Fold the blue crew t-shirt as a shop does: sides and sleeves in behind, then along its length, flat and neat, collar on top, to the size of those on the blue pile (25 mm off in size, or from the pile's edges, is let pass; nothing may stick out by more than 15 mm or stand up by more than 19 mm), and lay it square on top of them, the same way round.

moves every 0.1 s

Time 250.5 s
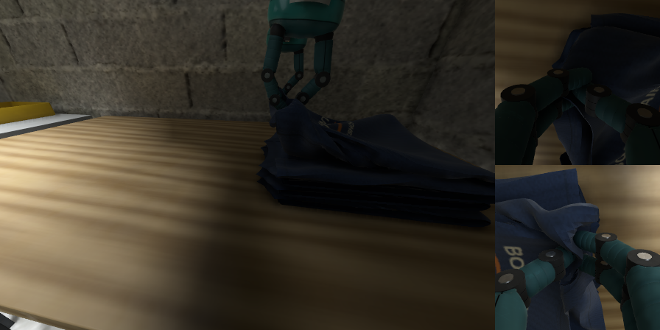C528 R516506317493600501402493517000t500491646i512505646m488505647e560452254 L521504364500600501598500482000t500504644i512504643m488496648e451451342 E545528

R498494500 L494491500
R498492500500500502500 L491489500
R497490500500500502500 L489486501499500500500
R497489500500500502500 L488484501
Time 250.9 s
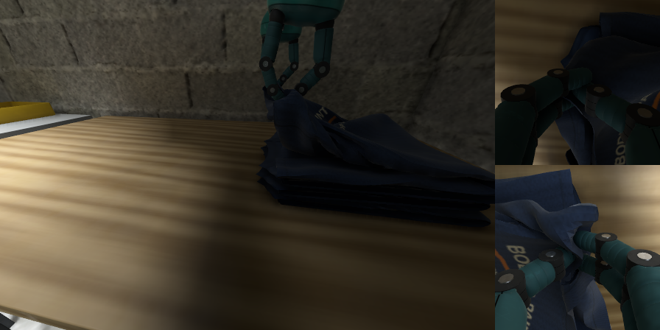C528 R515503317491600502402490517000t500491646i512505646m488505647e561451254 L517499365500600500598500483000t500504644i512504643m488496648e448449341 E545528

R496488501500500502500 L489483501
R497489501500500502500 L488484500
R497490500501500502500 L489485500
R497491500501500502500 L491487500
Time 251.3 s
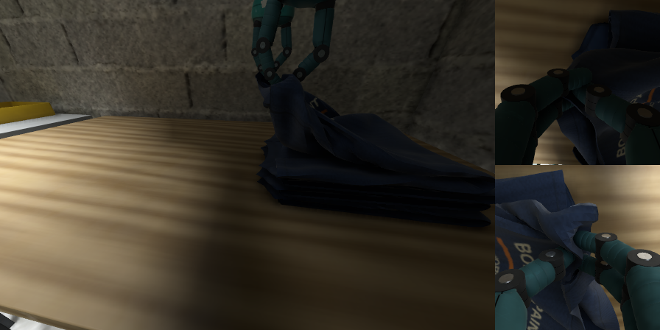C528 R514498318488599503402487517000t500491646i512505646m488505647e560449253 L512492365500600500598500482000t500504644i512504643m488496648e444446341 E545528

R498493501 L494491501
R499496501500500501500 L496494501
R499498500
L499499500
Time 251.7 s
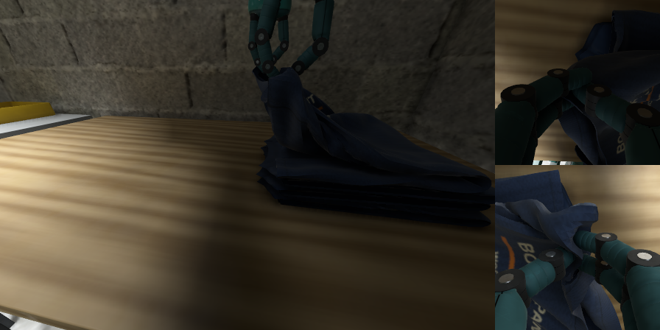C528 R513496318486599503403486517000t500491646i512505646m488505647e560448253 L511490365500600500598500482000t500504644i512504643m488496648e442445340 E545528

hold
hold
hold
hold
L499500500
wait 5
B499501500
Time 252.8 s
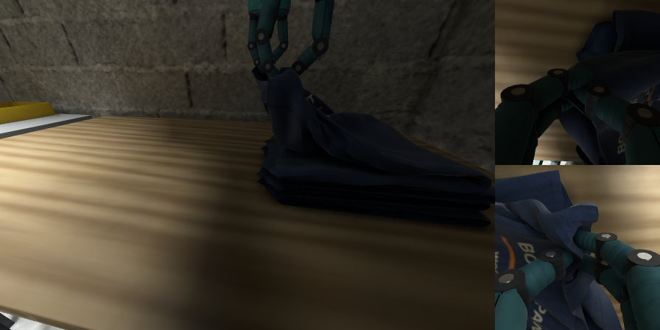C528 R513496318486599503403486517000t500491646i512505646m488505647e560448253 L510490365500600500598500482000t500504644i512504643m488496648e442445340 E545528

B496504500
B492509500
B487513500
B482518500
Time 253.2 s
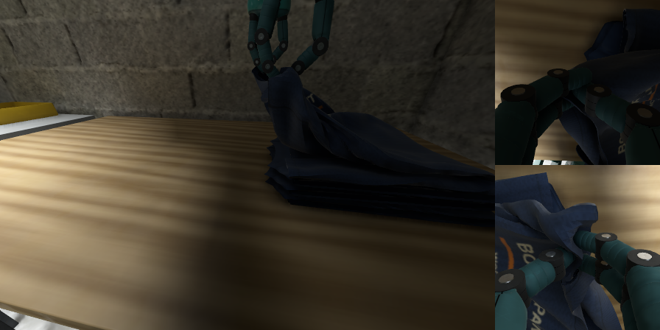C528 R513496318486599503403486517000t500491646i512505646m488505647e561448253 L510490365500600500598500483000t500504644i512504643m488496648e443445340 E545528

B478522500
L499499500 B474526500
B471529500
B469532499
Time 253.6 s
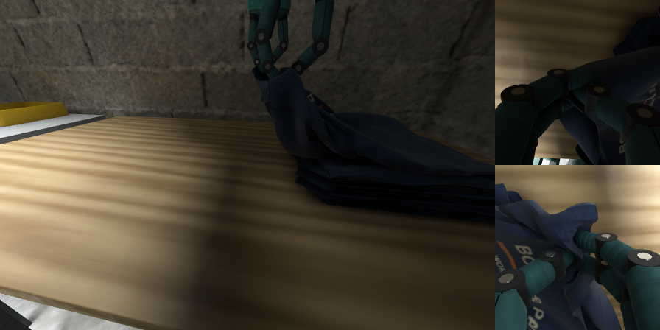C528 R513496318486599503403486517000t500491646i512505646m488505647e560448253 L511490365500600500598500483000t500504644i512504643m488496648e442445340 E545528

B467534499
B465535500
B463536500
B463537500
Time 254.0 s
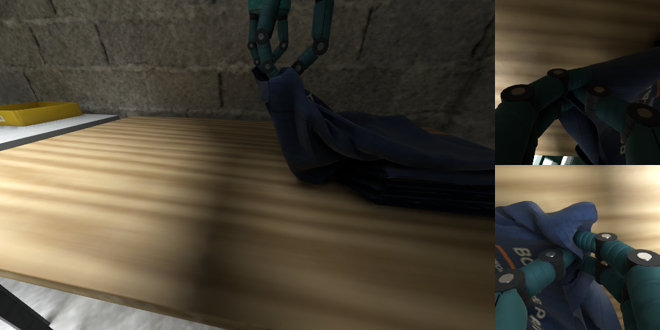C528 R513496318486599503403486517000t500491646i512505646m488505647e563448253 L511490365500600500598500482000t500504644i512504643m488496648e445445340 E545528

B463537499
B464537500
B465536500
B467534500
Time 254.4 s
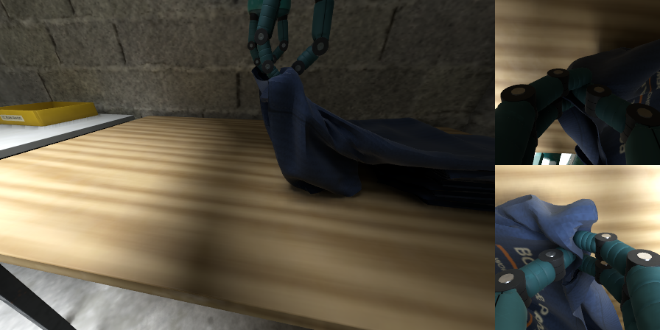C528 R513496318486599503402486517000t500491646i512505646m488505647e563448253 L511490365500600500598500482000t500504644i512504643m488496648e445445340 E545528

L500500500 B469531499
B472528499
B475525500
B478522500
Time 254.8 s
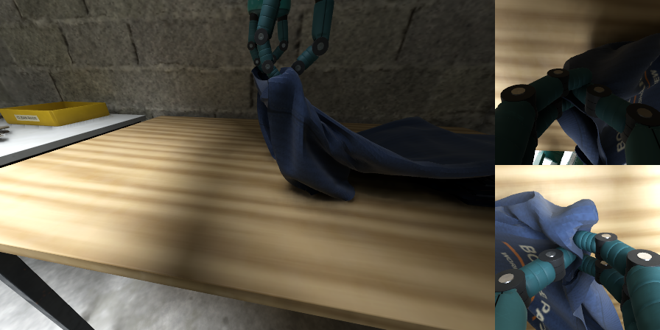C528 R513496318486599503402486517000t500491646i512505646m488505647e562448253 L510490365500600500598500482000t500504644i512504643m488496648e444445340 E545528

B482518500
B487513500
B491509500
hold
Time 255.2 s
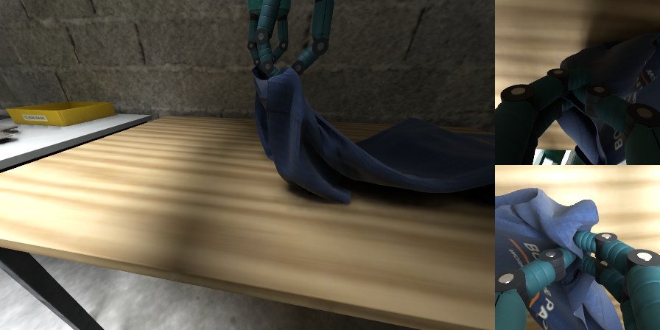C528 R513496318486599503402486517000t500491646i512505646m488505647e561448253 L510490365500600500598500482000t500504644i512504643m488496648e443445340 E545528

hold
hold
hold
hold
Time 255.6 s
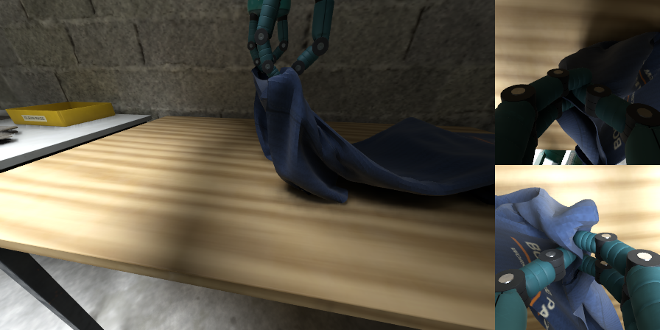C528 R513496318486599503403486517000t500491646i512505646m488505647e560448253 L510490365500600500598500482000t500504644i512504643m488496648e442445340 E545528

hold
hold
hold
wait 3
B497503500
